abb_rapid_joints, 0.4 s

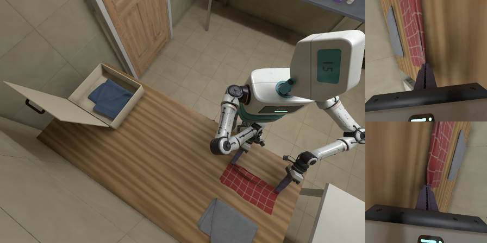R joints 96 22 -123 140 46 -113 63, 391 -208 24, 67 -42 -62, 52 -33 78, 2. L joints 73 42 -90 113 -146 47 -35, 563 46 24, 65 -44 -62, -51 35 -78, 2. Torso joints 268. Base. Camera 493 -523 1119, -33 -1 -94, 2 100 -1
T_ROB_R: MoveAbsJ [95.9,22.4,-123.5,140.3,45.6,-113.0,63.2], vmax, fine, tool0;
T_ROB_R: g_MoveTo 2.2;
T_ROB_L: MoveAbsJ [72.5,42.3,-89.8,112.6,-146.5,46.8,-35.1], vmax, fine, tool0;
T_ROB_L: g_MoveTo 2.3;
Set_torso [268.5];
Set_base [0.0,0.0,0.0];

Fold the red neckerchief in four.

T_ROB_R: MoveAbsJ [96.1,21.0,-123.8,140.2,46.7,-113.3,64.8], vmax, fine, tool0;
T_ROB_R: g_MoveTo 0.6;
T_ROB_L: MoveAbsJ [71.9,43.1,-89.6,113.4,-147.5,46.4,-34.5], vmax, fine, tool0;
T_ROB_L: g_MoveTo 0.6;
